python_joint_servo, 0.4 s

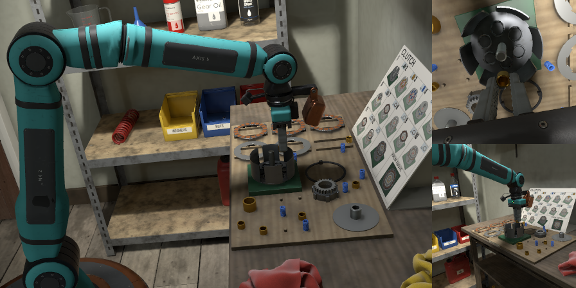R joints 1 8 100 0 71 13, 731 -11 124, 0 0 -100, 25 97 0, 18. Camera 402 -1146 793, 12 87 -48, 97 -20 -13
arm.servo_j([0.016, 0.147, 1.744, -0.004, 1.248, 0.236])
arm.gripper.move(0.018)

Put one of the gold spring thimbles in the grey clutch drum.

arm.servo_j([0.013, 0.153, 1.744, 0.002, 1.239, 0.228])
arm.gripper.move(0.014)
